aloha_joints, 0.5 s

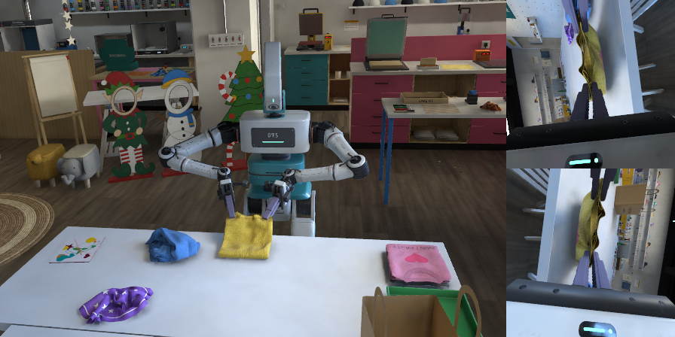R joints 65 59 -96 135 -10 -59 6, 509 -134 849, 88 30 -36, 38 0 92, 8. L joints 77 30 -107 126 -4 -78 15, 509 7 848, 88 -32 -36, -38 0 -92, 8. Torso joints 255. Base. Camera 2221 260 1725, -92 -16 -35, -16 99 -4
[1.337, 0.522, -1.868, 2.207, -0.075, -1.353, 0.258, 0.06, 1.140, 1.030, -1.684, 2.357, -0.174, -1.035, 0.109, 0.06, 0.255, 0.000, 0.000, 0.000]

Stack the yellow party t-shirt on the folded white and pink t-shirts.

[1.560, 0.555, -1.691, 2.113, 0.489, -1.184, 0.086, 0.04, 1.465, 0.997, -1.589, 2.257, 0.535, -0.992, -0.154, 0.05, 0.255, 0.000, 0.000, 0.000]
